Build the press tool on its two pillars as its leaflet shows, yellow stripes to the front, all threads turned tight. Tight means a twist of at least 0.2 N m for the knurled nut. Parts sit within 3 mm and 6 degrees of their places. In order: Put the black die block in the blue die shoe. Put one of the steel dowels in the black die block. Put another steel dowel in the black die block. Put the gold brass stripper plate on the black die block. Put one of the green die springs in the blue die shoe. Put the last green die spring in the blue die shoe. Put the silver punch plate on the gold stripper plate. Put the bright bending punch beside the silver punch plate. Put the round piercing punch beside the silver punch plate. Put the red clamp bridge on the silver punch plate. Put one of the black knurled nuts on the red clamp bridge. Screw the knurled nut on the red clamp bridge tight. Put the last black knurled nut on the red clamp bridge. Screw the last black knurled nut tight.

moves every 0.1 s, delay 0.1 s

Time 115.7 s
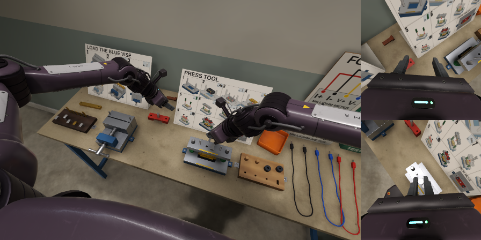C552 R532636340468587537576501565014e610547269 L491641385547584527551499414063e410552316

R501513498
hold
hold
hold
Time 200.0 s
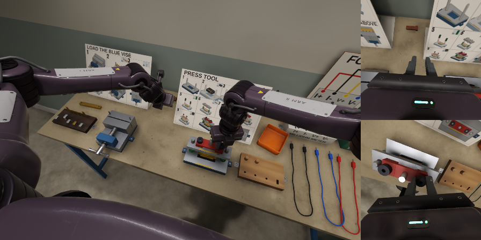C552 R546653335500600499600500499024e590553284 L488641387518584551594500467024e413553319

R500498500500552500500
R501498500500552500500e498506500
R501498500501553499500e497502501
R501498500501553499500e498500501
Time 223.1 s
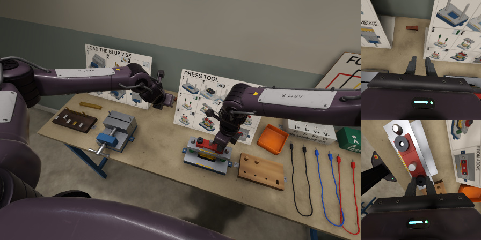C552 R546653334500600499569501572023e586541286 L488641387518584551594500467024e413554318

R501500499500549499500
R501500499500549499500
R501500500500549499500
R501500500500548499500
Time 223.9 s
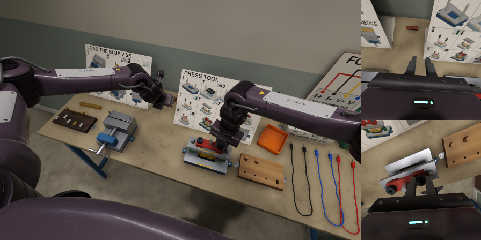C552 R546653335500600500576500436023e591555284 L488641387518584551594500467024e413554319

R501501499500549499500
R501501499500548499500
R501501499500533499500
R501501499500514500500
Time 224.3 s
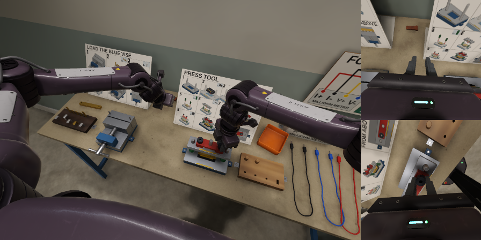C552 R546652335500600500516500401023e592559282 L488641387518584551594500467024e413553319

hold
hold
R501501499500509500500e495494504
R501501499500519500500
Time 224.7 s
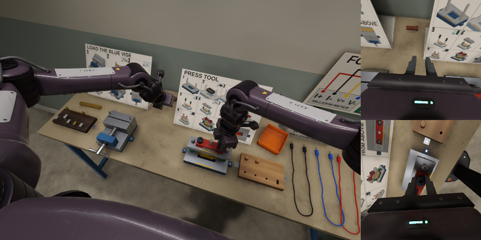C552 R546652335500600500507500400023e592561282 L488641387518584551594500467024e413554319

R501502499500523500500
R502502499500523500500e497501502
R501502499500523500500e495497504
R501502499500523500500
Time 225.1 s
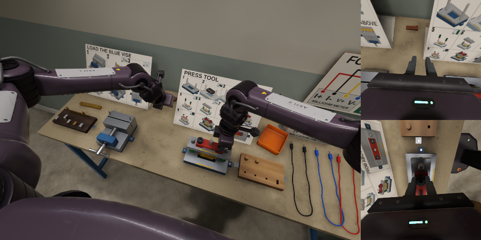C552 R546653335500600500472500404023e592560282 L488641387518584551594500467024e413554319

R501502499500523500500
R502502499500524500500e497505501
R502502499500524500500e497500502
R502503499500524500500e496498503
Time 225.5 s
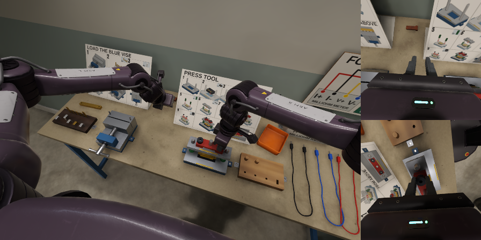C552 R546653335500600500440500420023e592560282 L488641387518584551594500467024e413554319

R501503499500525500500
R501503499500524500500
R502502499500515500500
R502502499
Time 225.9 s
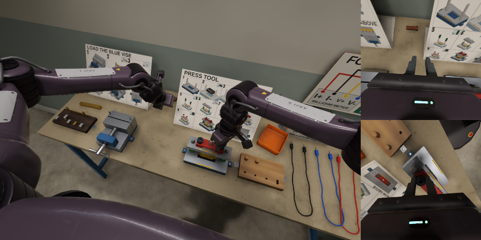C552 R546653335500600500418500443025e592560282 L488641387518584551594500467024e413554319

hold
hold
R501499499500500500500
hold
hold
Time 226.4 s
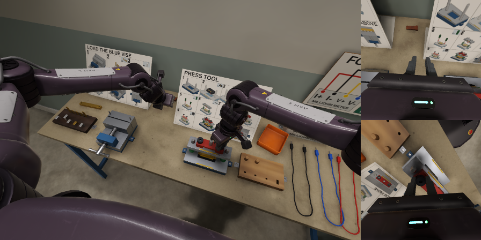C552 R546653335500600500417500445025e592561282 L488641387518584551594500467024e413554319

hold
R501499498
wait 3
R501499498500500500540
R501499498500500500540
R501499498500500500540
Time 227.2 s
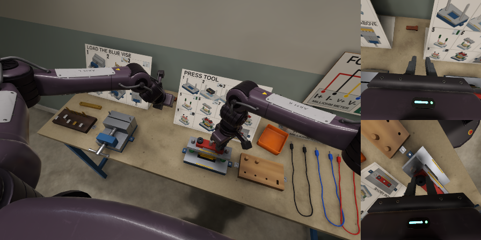C552 R546653335500600500417500445025e592561281 L488641387518584551594500467024e413553318

R501499498500500500540
R500499498500500500540
R500499499500500500535
hold
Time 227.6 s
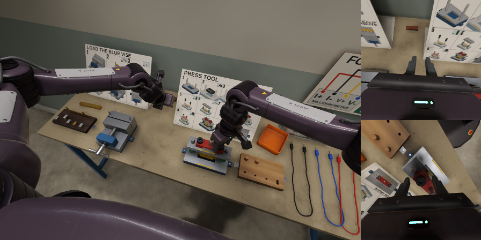C552 R546653335500600500417500445064e592561281 L488641387518584551594500467024e413553318

hold
hold
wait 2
R501494498
R501485499e499487503
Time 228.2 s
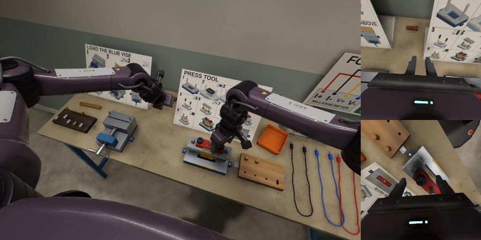C552 R546653335500600500417500445080e591561282 L488641387518584551594500467024e413553318

R506478498499495498500e499474504
R514474495498486496500e499466505
R521480493497478495500e498462504
R528490492497472493500e497464502
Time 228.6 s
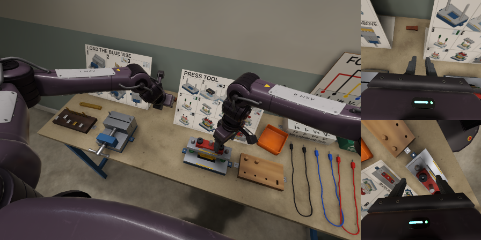C552 R549645334503600498423501437080e592551283 L488641387518584551594500467024e413554318

R531496492497469492500e496474501
R532498492496469492500e499483499
R532499493497469492500
R531500493498468492500
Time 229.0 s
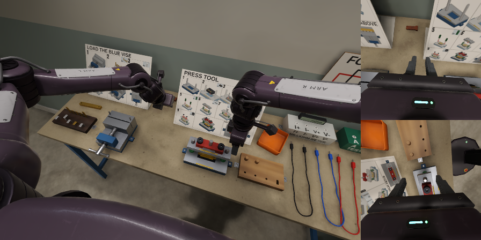C552 R562642331515599497459504409080e592538282 L488641387518584551594500467024e413554318

R531499493499468492500
R531499493500469491500
R530499494502469492500e520499487
R530499495502468492500e529507481
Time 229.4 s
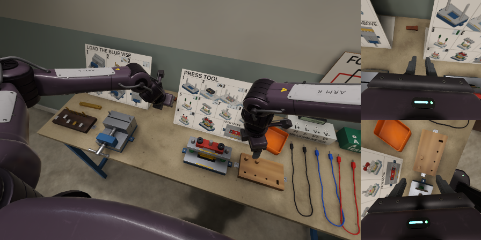C552 R575642329527596506508504400080e596532279 L488641387518584551594500467024e413553318

R530500495503468492500e531509477
R529499495504468492500e533507471
R528499495504469493500e536509463
R527499496505469493500e537516457
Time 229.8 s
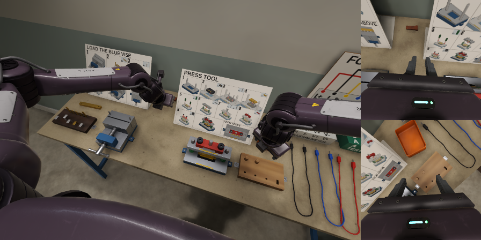C552 R588641327531592525555504416080e611535268 L488641387518584551594500467024e413553318

R526499496506469493500e535516451
R525498495505470494500e531515448
R520498496504476495500e522515454
R514499497504483496500e514514466
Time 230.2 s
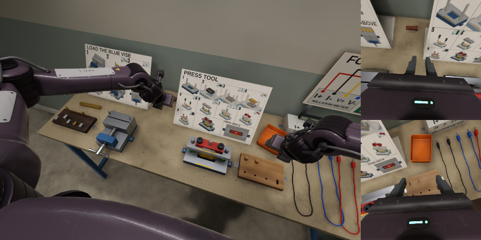C552 R599641326524586544587501450080e626541246 L488641387518584551594500467024e412553319

R507499499502490498500e506509481
R502499500501495499500
hold
hold
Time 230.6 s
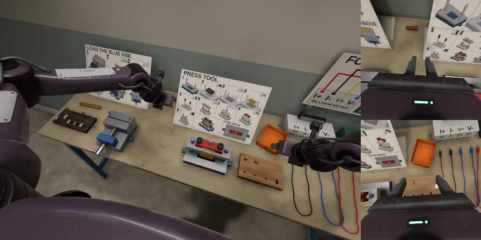C552 R603641326519584551594499466080e629545235 L488641388518584552594500467024e412554319

hold
hold
R499499499
R498499499
hold
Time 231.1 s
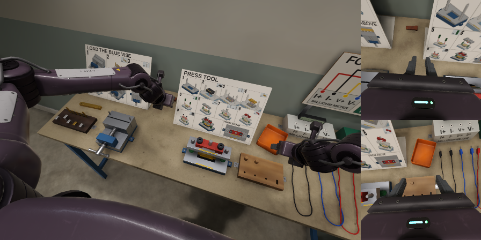C552 R603642325519584551594499467080e629545235 L488641387518584551594500467024e412554319

hold
hold
hold
hold
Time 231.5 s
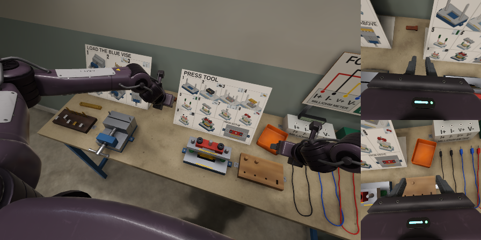C552 R603641325519584551594499467080e629545235 L488641387518584551594500467024e412554319

hold
hold
hold
hold
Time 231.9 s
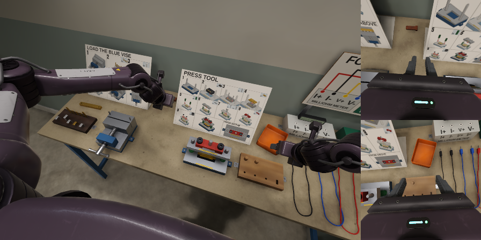C552 R603641325519584551594499467080e629545235 L488641387518584551594500467024e412554319

done
